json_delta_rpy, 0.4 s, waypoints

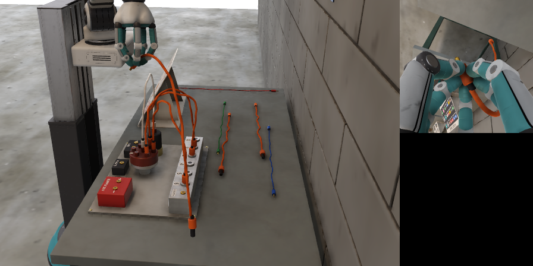R 354 -652 507, 3 -24 -97, 84 -52 15, 16, tips 0 -17 144, 12 -3 146, 9 12 143, -11 13 143, -13 -3 146. Base. Camera 631 -1770 832, -8 90 -42, 100 10 0

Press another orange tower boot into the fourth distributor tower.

{"arm": {"position": {"x": -65.5, "y": 0.9, "z": -7.0}, "rotation": {"roll": 5.6, "pitch": -2.3, "yaw": -7.8}, "grip": 0.01, "thumb": {"thumb_x": 0.0, "thumb_y": 2.5, "thumb_z": -0.8}, "index": {"index_x": -22.0, "index_y": 9.7, "index_z": -17.0}, "middle": {"middle_x": -17.9, "middle_y": -12.1, "middle_z": -13.9}, "ring": {"ring_x": 17.0, "ring_y": -13.5, "ring_z": -13.4}, "little": {"little_x": 23.1, "little_y": 10.7, "little_z": -18.0}}, "base": {"forward": 0.1, "left": -0.1, "turn_left": 0.0}}
